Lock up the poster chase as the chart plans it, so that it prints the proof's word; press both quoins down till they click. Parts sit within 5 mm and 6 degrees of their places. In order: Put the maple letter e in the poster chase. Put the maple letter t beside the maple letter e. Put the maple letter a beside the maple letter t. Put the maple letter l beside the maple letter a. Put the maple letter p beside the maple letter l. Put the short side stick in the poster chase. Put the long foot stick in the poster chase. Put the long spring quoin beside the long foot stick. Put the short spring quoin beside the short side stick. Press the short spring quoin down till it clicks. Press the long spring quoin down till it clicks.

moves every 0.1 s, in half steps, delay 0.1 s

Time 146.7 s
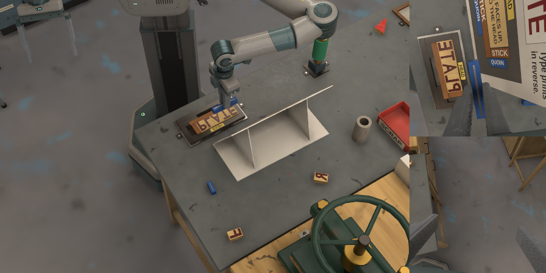C558 R372826530508585447401500485128e303755621 L505904539500600500548499412017e586827564

L450608594501498502500
L450608594e458582476
L450608594500498500500
L453606589
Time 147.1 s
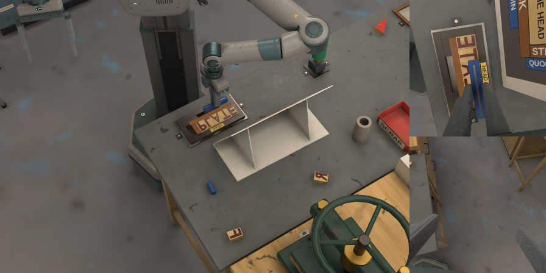C558 R372826530508585447401500485128e303755621 L496924554500600500549500413017e580841560

L457604582
L465594565
L480580541
L492556519e487536507
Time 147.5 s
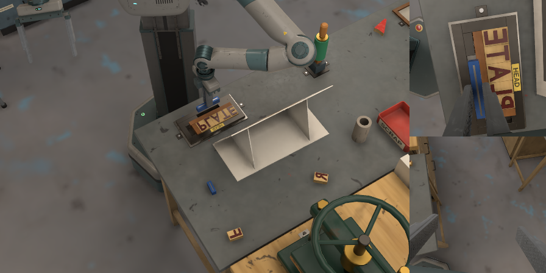C558 R372826530508585448401500485128e303755621 L489942567500600500549499413017e572858558

L500528506
hold
L501500502
hold
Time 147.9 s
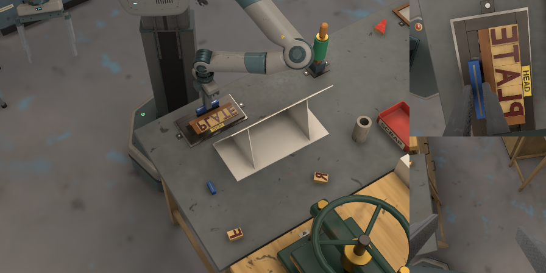C558 R372826530508585447401500485128e303754621 L488947569500600500549500413017e570863559

hold
L500504500499500504500
L500510500498498507500
L500512500498498507500
L501512502497500505500
L501508498
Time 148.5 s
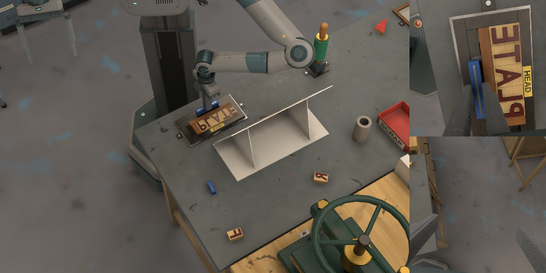C558 R372826530508585447401500485128e303755621 L488949568497600499550500413017e572864561

L505504495499500502500
L505504495
L504506499
L505506503
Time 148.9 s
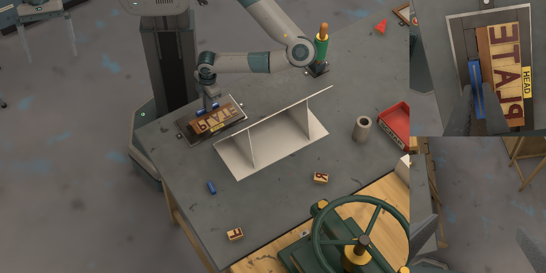C558 R372826530508585447401500485128e303754621 L488950567496600498550500413017e573864562

L505502505
L505502505499500498500
L503504503501500496500
L499506502503500495500
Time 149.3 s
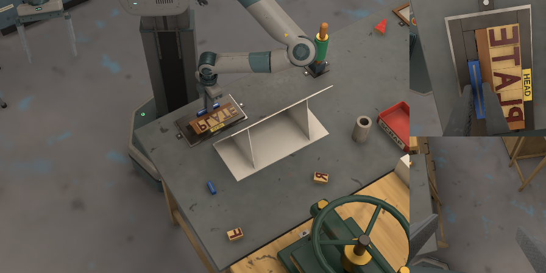C558 R372826530508585447401500485128e303754621 L489951568496600498550500413017e574864563

L496508501503500495500
L496510501503500495500
L497510503
hold
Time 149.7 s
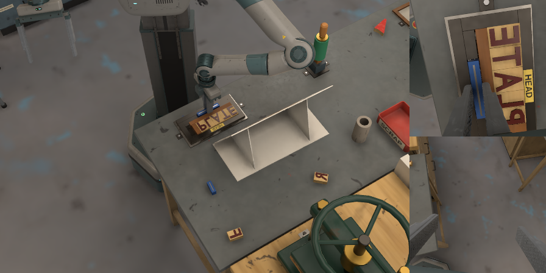C558 R372826530508585447401500485128e303754621 L489953568499600500550500413017e571866562

hold
hold
hold
L501498502500500500510
L501498502500500500507
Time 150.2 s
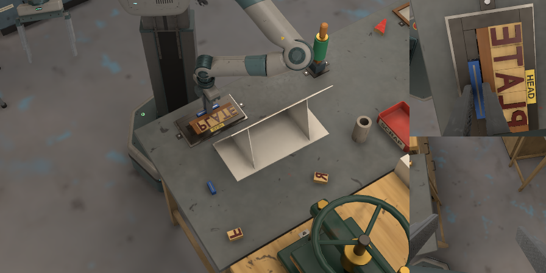C558 R372826530508585447401500485128e303754621 L489954568500600500550500413017e571866561

hold
hold
hold
L501490502
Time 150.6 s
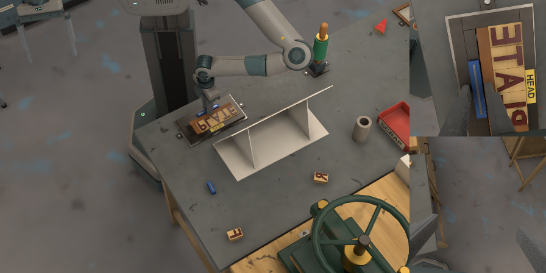C558 R372826530508585447401500485128e303754621 L488954568500600500550500413024e571866561

L500476500
L497456490500498500500e502472485
L493444475498492501500e496464478
L484448446499470502500e492468477
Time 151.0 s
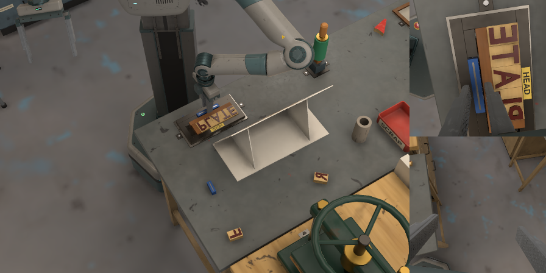C558 R372826530508585447401500485128e303754621 L488949567500600500550500414024e571864560

L473462420497444503540e488482478
L470478409497422505540e483498484
L473488412495412505540e479510489
L477494419493410504511
